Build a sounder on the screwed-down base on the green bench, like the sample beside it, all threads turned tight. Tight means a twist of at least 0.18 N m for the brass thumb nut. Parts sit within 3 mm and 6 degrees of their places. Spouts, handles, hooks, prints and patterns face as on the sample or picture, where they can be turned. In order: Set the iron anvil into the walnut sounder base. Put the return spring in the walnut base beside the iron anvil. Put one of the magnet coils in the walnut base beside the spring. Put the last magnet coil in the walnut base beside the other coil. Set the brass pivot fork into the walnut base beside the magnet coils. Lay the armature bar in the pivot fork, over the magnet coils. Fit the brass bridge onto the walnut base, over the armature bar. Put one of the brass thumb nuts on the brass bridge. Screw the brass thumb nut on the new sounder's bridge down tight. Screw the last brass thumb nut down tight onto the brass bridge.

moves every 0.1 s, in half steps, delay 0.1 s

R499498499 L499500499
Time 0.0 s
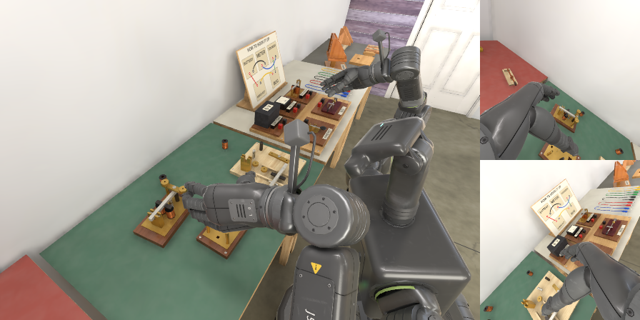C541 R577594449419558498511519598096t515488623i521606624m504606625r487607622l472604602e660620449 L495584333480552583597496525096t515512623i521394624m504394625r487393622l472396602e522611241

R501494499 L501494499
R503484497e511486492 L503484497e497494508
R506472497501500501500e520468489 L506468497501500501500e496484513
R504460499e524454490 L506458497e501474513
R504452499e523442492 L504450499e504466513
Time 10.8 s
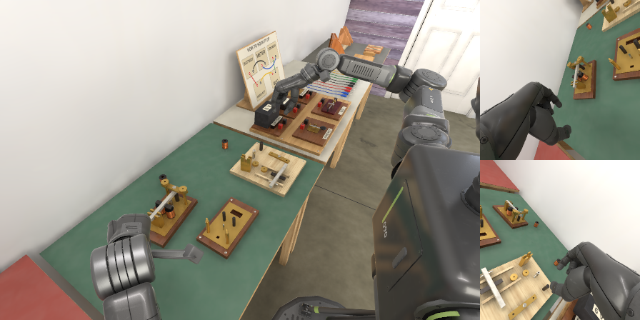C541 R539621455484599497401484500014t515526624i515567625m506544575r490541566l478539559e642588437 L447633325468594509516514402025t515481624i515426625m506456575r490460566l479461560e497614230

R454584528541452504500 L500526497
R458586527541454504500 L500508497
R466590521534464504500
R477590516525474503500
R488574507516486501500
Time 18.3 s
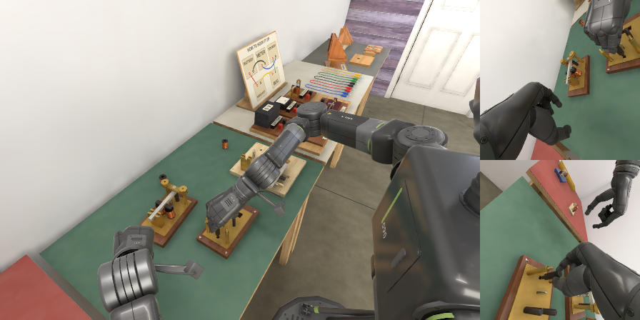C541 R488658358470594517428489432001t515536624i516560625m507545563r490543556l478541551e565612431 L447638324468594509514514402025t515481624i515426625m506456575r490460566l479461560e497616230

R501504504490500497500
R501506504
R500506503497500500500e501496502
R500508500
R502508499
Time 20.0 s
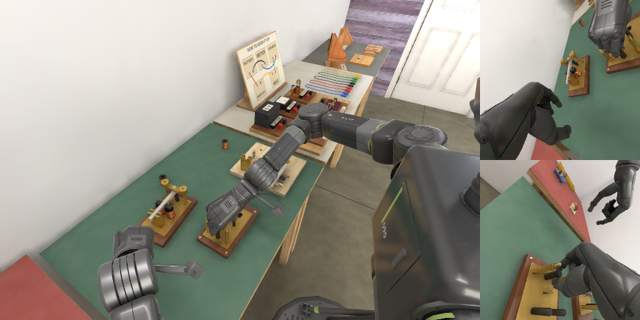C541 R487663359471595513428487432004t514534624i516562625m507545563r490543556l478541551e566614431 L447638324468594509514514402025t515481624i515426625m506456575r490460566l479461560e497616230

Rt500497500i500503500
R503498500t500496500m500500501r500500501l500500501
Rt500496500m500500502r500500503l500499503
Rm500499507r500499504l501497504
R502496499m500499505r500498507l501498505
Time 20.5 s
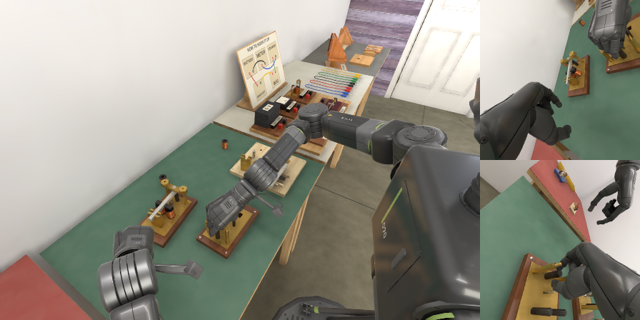C541 R487663359471595513428487432009t514530624i516565625m507544564r490543557l478541552e566614431 L447638324468594509514514402025t515481624i515426625m506456575r490460566l479461560e497616230

R502480499t501499500r500499504l500499503
R502462503m500499504r500501503l500500502
R512448529500506500500r500500502l500500502
R522446561500510500500
R532458587500514500500i499500500m500501502l501500502
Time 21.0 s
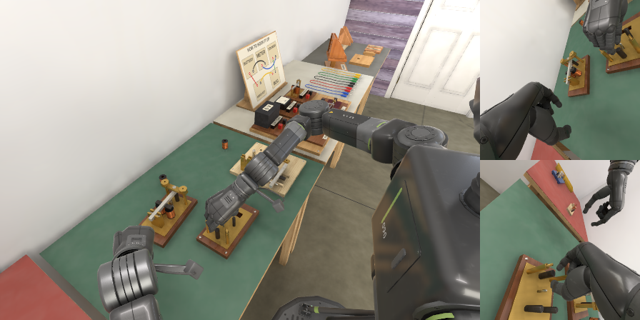C541 R489656363472595513426487434010t515528624i516565625m507542572r490541564l478539558e571609435 L447638324468594509514514402025t515481624i515426625m506456575r490460566l479461560e497616230

R536474599500516500500r500500502
R537486600502516499500r500500502
R535490602503516500500m499501501r500499501l500500501e586472530
R534490603503518500500e584470524
R537492603502518499500
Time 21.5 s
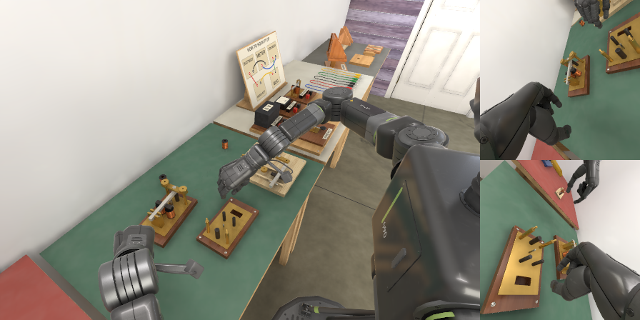C541 R497651389473595518417487445011t515528624i515566625m506544574r490540566l479539559e593601443 L447638324468594509514514402025t515481624i515426625m506456575r490460566l479461560e498616230

R537492603502516499500
R537492603503516500500
R535492602503518500500
R535492602502518499500
R535492602502518499500
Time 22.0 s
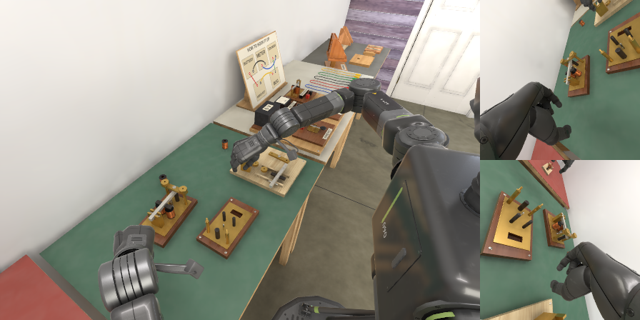C541 R507649416477594524410488458011t515528624i515566625m506544574r490540566l479539560e613596445 L447638325468594509514514402025t515481624i515426625m506456575r490460566l479461560e497616230

R534492603503518500500
R534496603503516500500
R534504600502516499500
R534520593502516499500
R528532579502514499500
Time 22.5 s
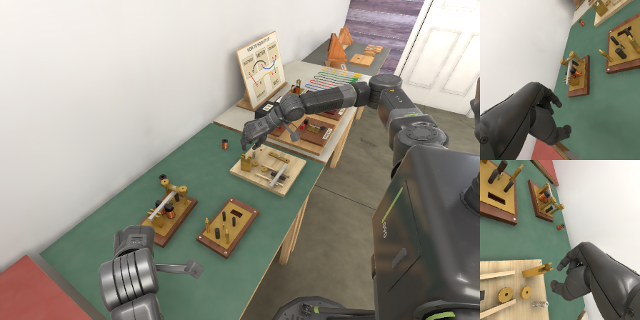C541 R516649444481594528404489473011t515528624i515566625m506544574r490540566l479539560e624593443 L447638325468594509514514402025t515481624i515426625m506456575r490460566l479461560e497616230

R519538551
R510538525500504500500
R502524506
hold
hold
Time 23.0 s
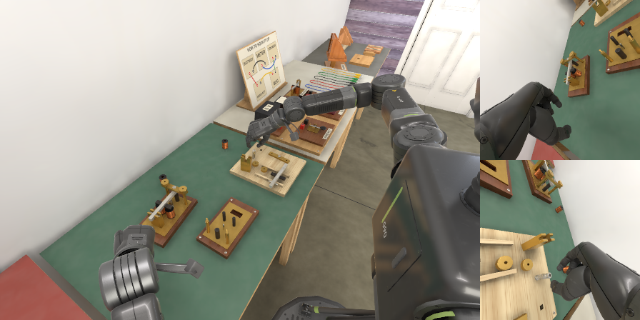C541 R519658453483594529403489478011t515528624i515566625m506544574r490540566l479539560e625594443 L447638325468594509514514402025t515481624i515426625m506456575r490460566l479461560e497616230

hold
R502498499
R502500499
R501508494
R503518490503502500500t500502500i500497500
R503526490t500504500i501495500
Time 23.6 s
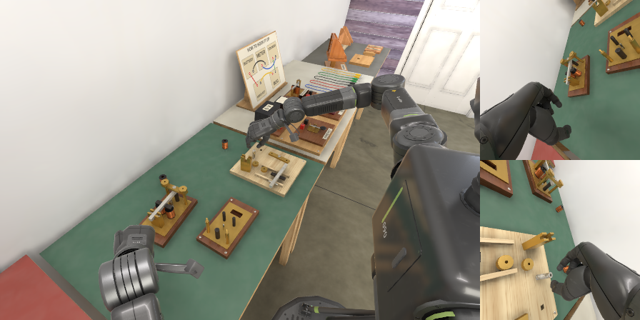C541 R519659453483594529403489478011t515528624i515566625m506544574r490540566l479539560e625594443 L447638325468594509514514402025t515481624i515426625m506456575r490460566l479461560e497616230

R502524496t500504500i501494500
R500514497t500504500i501494500
Rt500504500i501495500
Rt500504500i501494500
Rt500501500i500497499
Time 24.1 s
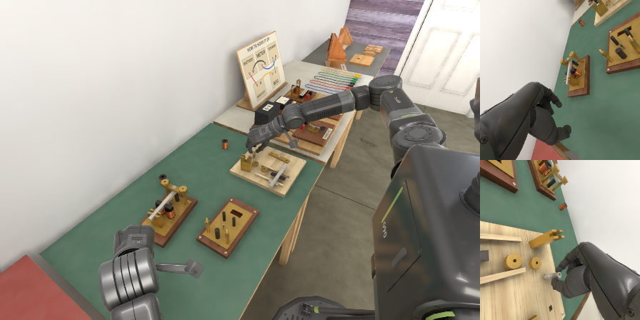C541 R519664453483594530403490478003t515533624i516559626m506544574r490540566l479539560e624595443 L447638325468594509514514402025t515481624i515426625m506456575r490460566l479461560e497616230

Rt500505498i500493497m500500499r500500499l500500499
Rt501509497i501490496m501500497r500500497l501500497
Rt502512496i502490496
Rt501510497i501492497m500500497r500500497l501501497
Rt501506499i501495499m500500497r500500497l501500497
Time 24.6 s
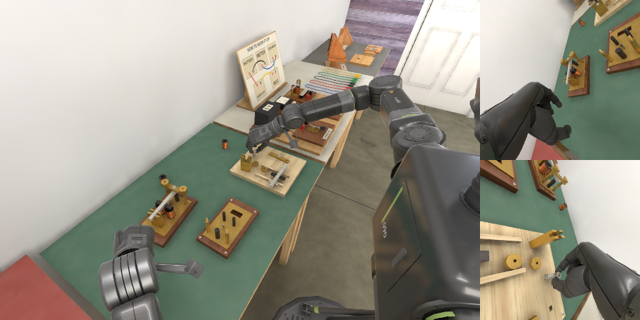C541 R519664453483594530403490478001t515534624i516556625m507544572r490540564l479539557e624595443 L447638325468594509514514402025t515481624i515426625m506456575r490460566l479461560e497616230

Rt501504499i501496499m500500497r500500497
Rm500500497r500501498l500501498
R499496496m500500497
hold
R499496496
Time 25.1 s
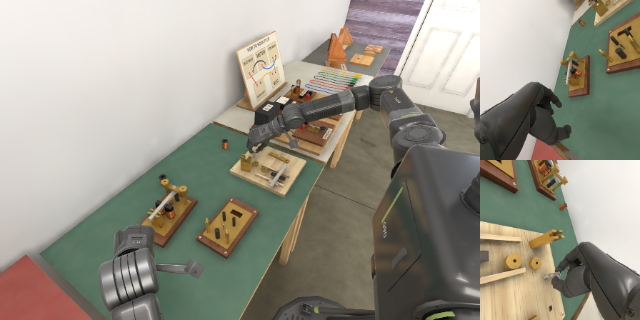C541 R519664452483594530403490478001t515534624i516557625m506544567r491540560l479540554e624595443 L447638325468594509514514402025t515481624i515426625m506456575r490460566l479461560e497616230

hold
hold
R500488497
R500474497
R502452496
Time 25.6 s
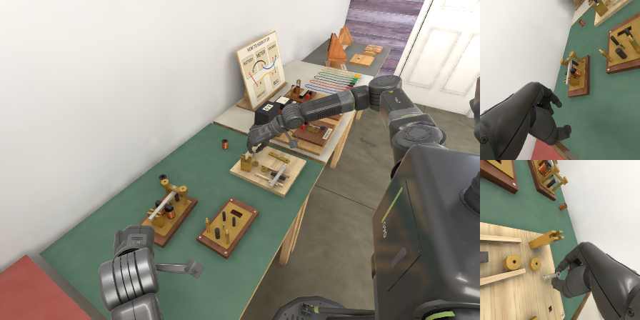C541 R519663452483594530403490478001t515534624i517556625m506544566r491541560l479540554e624595443 L447638325468594509514514402025t515481624i515426625m506456575r490460566l479461560e497616230

R501432494
R498412484t500502499i500497499m500500501r499501500
R491402469t500502499i500498499m500500501r499501499
R484414447t499498501i499503501m500499508r500499506l500499506
R486452455t499500502i499501502
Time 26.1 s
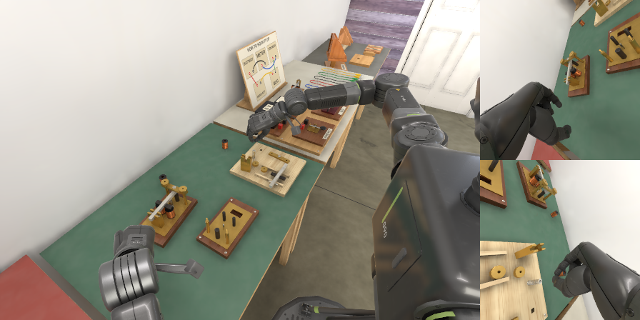C541 R518643448483594530403489478000t516538623i517552624m507544567r490541560l479540554e626592443 L447638324468594509514514402025t515481624i515426625m506456575r490460566l479461560e497616230

R494484479
Rt500503500i501496500
Rt500505500
R502498499t500503499i500497499
Rt501507498i501493498m500500498r500501499l500500499
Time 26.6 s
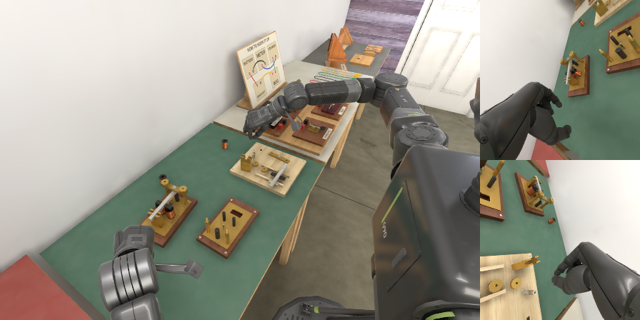C541 R516639444483594530403490478000t515539625i517552626m506543574r490540566l479539560e625592443 L447638325468594509514514402025t515481624i515426625m506456575r490460566l479461560e497616230

Rt501510496i502489496m500500497r500500497l500500497
Rt500504499i501495499m500500497l501500497
Rm500500497r500500497
R503504500t500503499i500497499l500500499
R506518511t500498499i499503500m499500500r499500500l500500501
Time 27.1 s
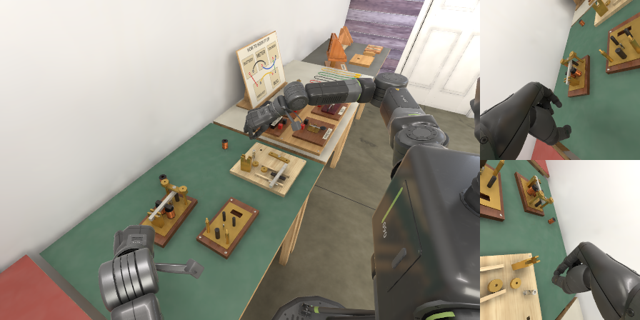C541 R516640444483594530403490478000t515540624i517551626m507543570r491540562l479539557e625592443 L447638325468594509514514402025t515481624i515426625m506456575r490460566l479461560e497616230

R508538524t500491500i498514502m500500503r500500502l500500502
R513564536t500488500i498517501m500500504r500501503
R514576535i499512500m500500502r500500502l500500502
R511564524t500495500i500504498m500500502r500500502
R506542511500498500500i500500499
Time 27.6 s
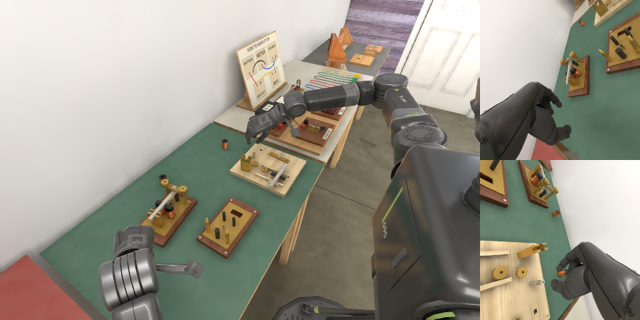C541 R519654451483594530403490478011t515528624i515566626m506543573r490540565l479539559e626594443 L447638325468594509514514402025t515481624i515426625m506456575r490460566l479461560e497616230

R501518502
hold
hold
hold
R500510497t500501500
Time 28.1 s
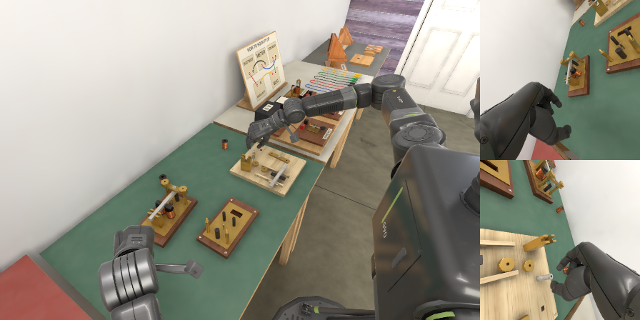C541 R519658452483594530403490478012t515528624i515566626m506543575r490540566l479539559e625594443 L447638324468594509514514402025t515481624i515426625m506456575r490460566l479461560e497616230

R502522496t500502500i500498500
R502526496t500505500i500495500
R500522497
R500512497t500504500i500495500
R500504497t500504500i500495500
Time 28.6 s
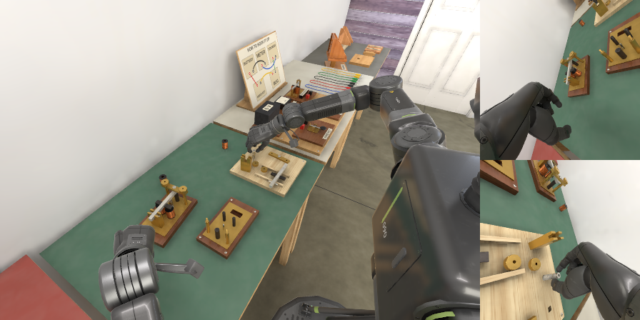C541 R519664452483594530403490478005t515532624i515561626m506543575r490540566l479539559e624595443 L447638325468594509514514402025t515481624i515426625m506456575r490460566l479461560e497616230

Ri501495500
Rt500501500i501494500
Rt501503499i501495498m500500499
Rt501508498i501492497m500500497r500500498l500500498
Rt501511496i501491496r500500497l501500497
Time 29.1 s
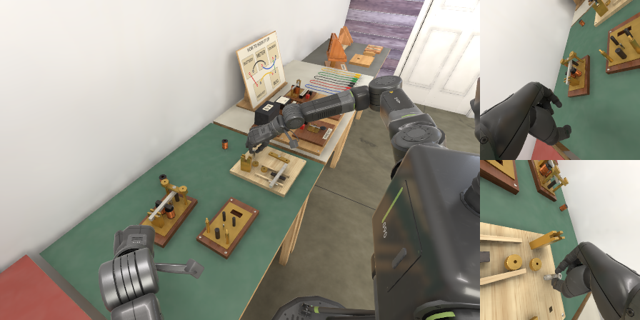C541 R519664452483594530403490478001t515533624i516557626m506543574r490540566l479539559e624595443 L447638325468594509514514402025t515481624i515426625m506456575r490460566l479461560e497616230

Rm500500497
Rt501511497i502490497m500500497r500500497l501501497
Rt501505499i501495499m500500499r500500499l500500499
Rt500499500i500499500m500500502r500500501l500500501
Rt500498500i500501499m500500502
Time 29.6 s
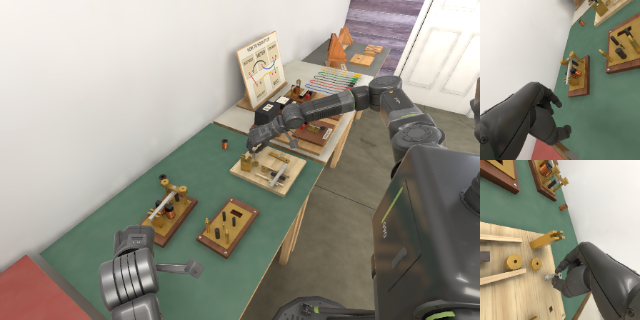C541 R519664452483594530403490478001t515535624i516557626m506543570r491540562l479540556e624595443 L447638325468594509514514402025t515481624i515426625m506456575r490460566l479461560e497616230

Rt500498500i500501499
Rt500498500i499502500r500500501l500500501
Rt500498500i499503500
Rt500497500i499504500
Rt500499500i499504500m500500501r500500501l500500501
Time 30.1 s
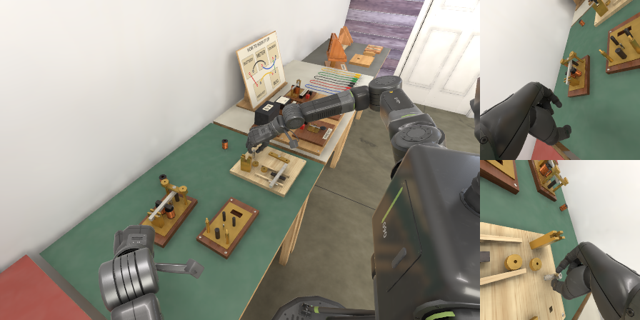C541 R519664452483594530403490478005t515531624i516560625m506543572r491540564l479539558e624595443 L447638325468594509514514402025t515481624i515426625m506456575r490460566l479461560e497616230

Rm500500502
Ri500502500r500500502l500500501
Rl500500501
R502496499
R500496500t500505500i500496500
hold
Ri500496500
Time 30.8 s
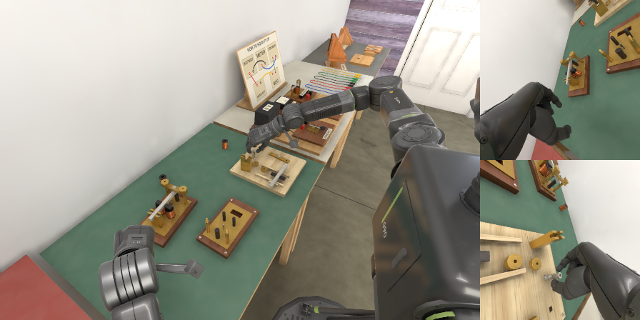C541 R519664452483594530403490478005t515532624i515561625m507544574r491540566l478539559e624595443 L447638325468594509514514402025t515481624i515426625m506456575r490460566l479461560e497616230

Rt500504500i500496500
Rt500499500i500498500
Rt501504499i501496499r499500499
Rt501508497i501492497m500500497r500500497l500500498
Rt501512496i502490496r500500497l501500497
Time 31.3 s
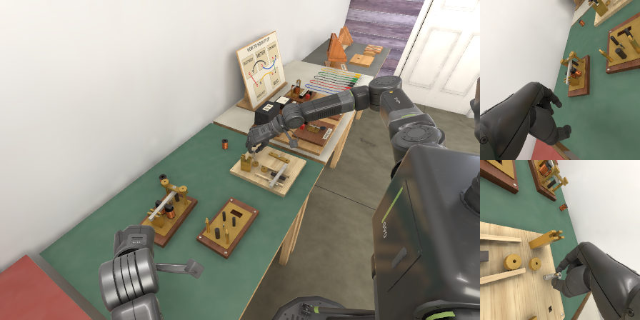C541 R519664452483594530403490478001t515534624i516558625m507544574r490540566l478539559e624595443 L447638325468594509514514402025t515481624i515426625m506456575r490460566l479461560e497616230

Rm500500497r500500497
Ri502490497m500500497r500500497l501501498
Rm500500497r500500497l501500498
Rm500500497r500500497l500500498
Rm500500497r500500497l500500498
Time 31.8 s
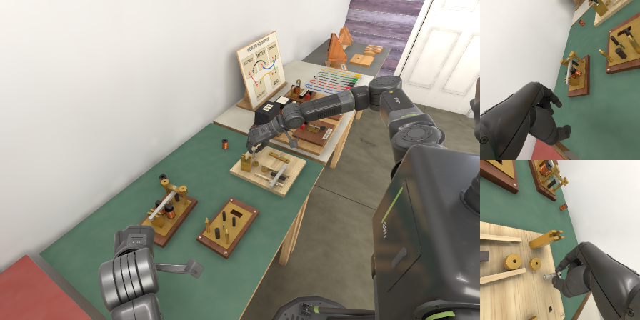C541 R519664452483594530403490478000t515536624i516558625m507544569r490540561l479540555e624595443 L447638325468594509514514402025t515481624i515426625m506456575r490460566l479461560e497616230

hold
Rm500500497r500501498l500501498
hold
R500488497m500500497r499501498l500501498
R500474497
R500452497
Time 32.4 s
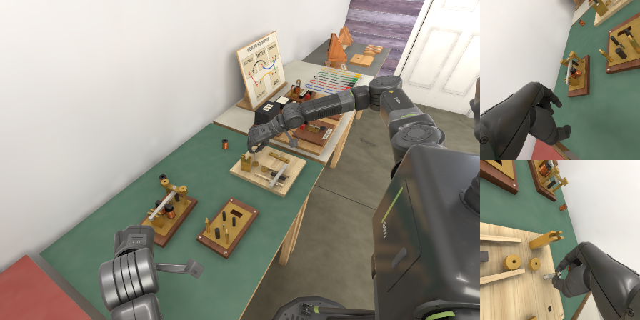C541 R519663452483594530403490478000t515536624i517558625m507544564r490541557l478541552e624595443 L447638325468594509514514402025t515481624i515426625m506456575r490460566l479461560e497616230

R501432494t501510497m500501499r500502499l500501499
R498412484
R494402469
R484412444
R476432423
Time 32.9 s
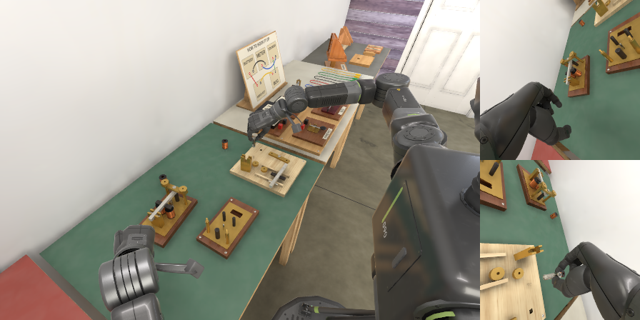C541 R518641446483594530403490478000t515536624i517558625m507545563r490543556l478542551e626592443 L447638325468594509514514402025t515481624i515426625m506456575r490460566l479461560e497616230

R471460406
R467480399
R467498394e436514509
R467508394
R468514393
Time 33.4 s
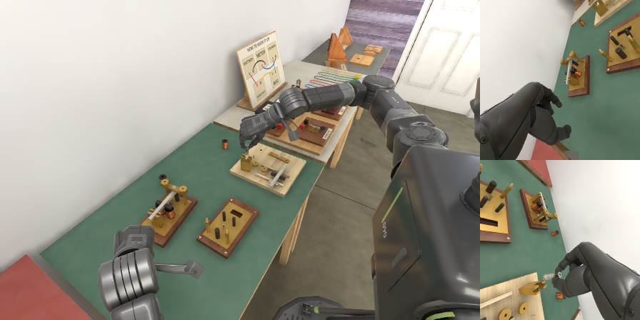C541 R510637424483594530403490478000t515536624i517558625m507545563r490543556l478542551e616595445 L447638325468594509514514402025t515481624i515426625m506456575r490460566l479461560e497616230

R468516393
R468514396
R468514396
R469516395e396526477
R469516395e396524469
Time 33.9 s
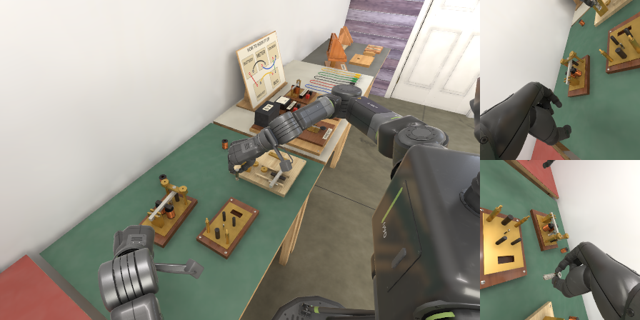C541 R501641397483594530403490478000t515536624i517558625m507545563r490543556l478542551e592602443 L447638324468594509514514402025t515481624i515426625m506456575r490460566l479461560e497616230

R469516395e395528459
R469520398e399532451
R471530404e409532444
R476538413e424536445
R485538441e454530460
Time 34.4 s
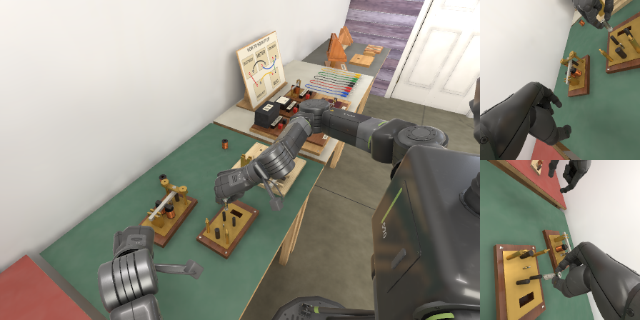C541 R493648371484594530403490478000t515536624i517558625m507545563r490543556l478542551e566610432 L447638324468594509514514402025t515481624i515426625m506456575r490460566l479461560e497616230

R494536472e481524479
R499522493e497514492
Re502508499
R503498500498500501500
Rt502510497
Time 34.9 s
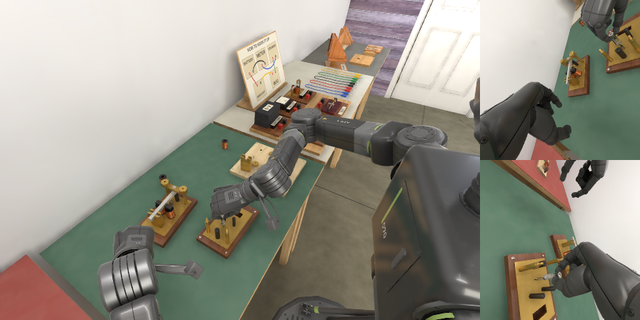C541 R491654365483594530403490478000t515536624i517558625m507545563r490543556l478542551e560615426 L447638324468594509514514402025t515481624i515426625m506456575r490460566l479461560e497616230

hold
hold
hold
R504500505
hold
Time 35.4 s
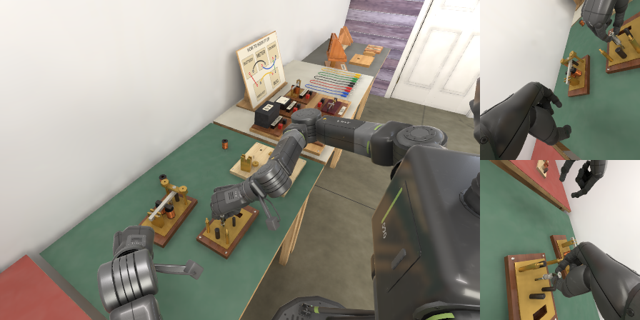C541 R491654365483594529403489478000t516536624i517558625m507545563r490543556l478542551e560615427 L447638324468594509514514402025t515481624i515426625m506456575r490460566l479461560e497616230

hold
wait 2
R503500498501500502500
R506502498504500502500
R504504499
R503506500
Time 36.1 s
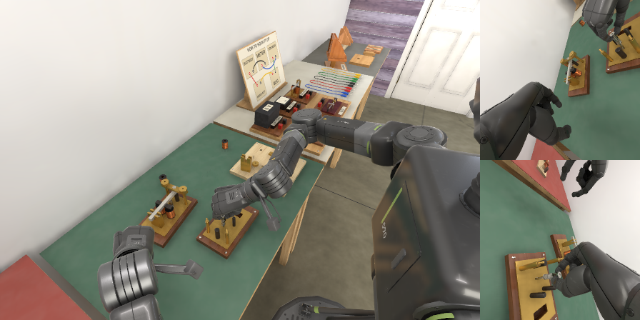C541 R492655365482594530403489478000t516536624i517558625m507545563r490543556l478542551e560616426 L447638324468594509514514402025t515481624i515426625m506456575r490460566l479461560e497616230

R502508499
R502508499
R501508502
R503510500
R503510500
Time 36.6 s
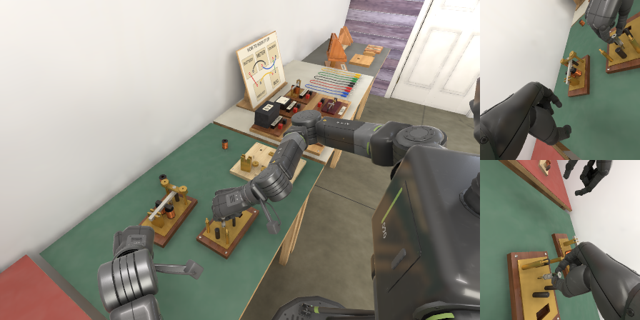C541 R492657365482593531403489478000t516536624i517558625m507545563r490543556l478542551e561617426 L447638324468594509514514402025t515481624i515426625m506456575r490460566l479461560e497616230

R502508499
R502508499
R502508499
R503508500
R503508500
